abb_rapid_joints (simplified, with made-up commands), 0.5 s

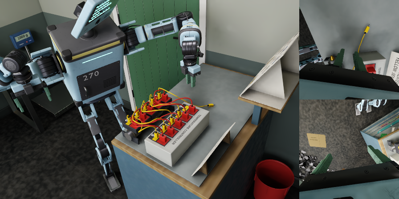R joints 138 77 -80 124 -63 115 -126, 321 -367 310, 0 0 -100, 0 100 0, 110. L joints 135 64 -112 106 99 -88 -52, 468 367 164, 0 2 -100, 100 -4 0, 30. Torso joints 449. Base. Camera 1362 -342 936, -71 36 -60, 52 85 -11
T_ROB_R: MoveAbsJ [137.8,77.4,-79.8,124.5,-63.1,115.2,-126.3], v10, fine, tool0;
T_ROB_R: g_MoveTo 110.0;
T_ROB_L: MoveAbsJ [135.0,63.6,-111.7,105.8,98.6,-87.5,-52.3], v10, fine, tool0;
T_ROB_L: g_MoveTo 29.7;
Set_torso [448.8];
Set_base [0.0,0.0,0.0];

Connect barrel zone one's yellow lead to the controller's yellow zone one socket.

T_ROB_R: MoveAbsJ [137.9,77.4,-79.7,124.4,-63.0,115.3,-126.2], v10, fine, tool0;
T_ROB_L: MoveAbsJ [129.6,52.2,-121.6,95.8,75.4,-85.7,-58.0], v300, fine, tool0;
Set_base [0.0,-0.1,0.0];
